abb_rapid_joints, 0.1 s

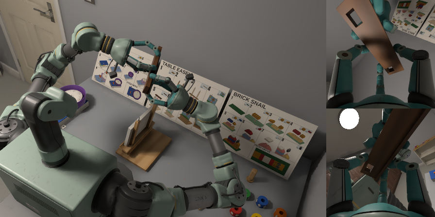R joints 55 40 -40 109 -29 54 -99, 420 -53 539, -22 89 40, 15 44 -89, 40, tips 0 -39 147, 12 18 141, -12 18 141. L joints 87 29 -43 115 -116 75 162, 474 -34 581, 34 -89 -31, 15 38 -91, 60, tips 0 41 147, 31 -19 147, -31 -19 147. Torso joints 436. Camera -224 -400 1129, 65 29 -70, 46 -88 7
T_ROB_R: MoveAbsJ [55.4,40.2,-40.3,109.0,-28.9,53.9,-98.5], vmax, fine, tool0;
T_ROB_R: g_MoveTo 39.6;
T_ROB_R: Set_thumb [0.0,-39.3,147.0];
T_ROB_R: Set_index [12.3,18.5,141.3];
T_ROB_R: Set_middle [-12.0,18.3,141.2];
T_ROB_L: MoveAbsJ [86.7,29.3,-42.8,115.5,-115.7,74.9,162.3], vmax, fine, tool0;
T_ROB_L: g_MoveTo 60.0;
T_ROB_L: Set_thumb [0.0,41.4,147.4];
T_ROB_L: Set_index [31.0,-19.2,146.9];
T_ROB_L: Set_middle [-30.7,-19.3,146.9];
Set_torso [435.8];

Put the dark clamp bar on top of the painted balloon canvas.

T_ROB_R: MoveAbsJ [55.4,40.2,-40.3,109.0,-29.0,54.0,-98.6], vmax, fine, tool0;
T_ROB_R: g_MoveTo 24.7;
T_ROB_R: Set_thumb [0.0,-13.5,138.7];
T_ROB_R: Set_index [9.2,2.6,137.2];
T_ROB_R: Set_middle [-7.0,4.3,136.4];
T_ROB_L: g_MoveTo 53.1;
T_ROB_L: Set_thumb [0.0,34.4,146.4];
T_ROB_L: Set_index [28.0,-16.2,145.9];
T_ROB_L: Set_middle [-28.7,-16.3,145.9];
